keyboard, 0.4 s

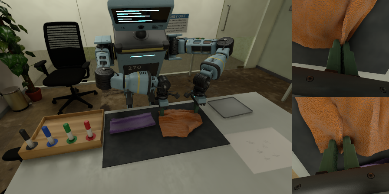R 87 583 697, 0 100 -2, 11 -2 -99, 11. L 301 583 722, 1 100 -1, -12 2 99, 3. Base. Camera 1351, -1 55 83, 100 2 0

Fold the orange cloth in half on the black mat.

R> d1 s10 x6 L> z3
